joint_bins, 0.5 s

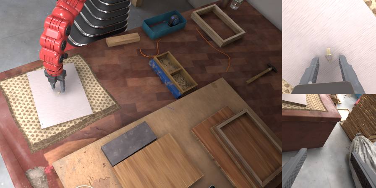R joints 28 -7 -7 33 45 -34 86, 455 -46 199, 49 68 -55, 87 -40 28, 80. L joints 88 15 -24 3 -32 -24 3, 446 524 54, 0 0 -100, 67 -74 0, 36. Torso joints 490. Camera 624 1158 1042, -43 -36 -83, -81 55 19

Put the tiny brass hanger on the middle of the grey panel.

128 128 128 128 128 128 128 255 147 125 116 130 112 123 126 159 128
